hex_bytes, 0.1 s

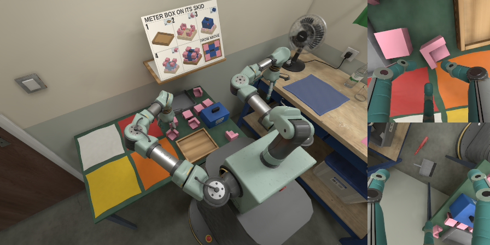R 517 771 833, 0 100 0, -87 0 -50, 142, tips 0 -82 147, 71 41 147, -71 41 147. L -99 892 626, 0 100 0, 71 0 -70, 49, tips 0 33 147, 28 -17 147, -28 -17 147. Base. Camera 993, 0 81 59, 100 0 0

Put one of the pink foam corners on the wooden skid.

8008008008008008000008008008008008008008008008007FF802881800800800A64800800800800800800800800800800800800
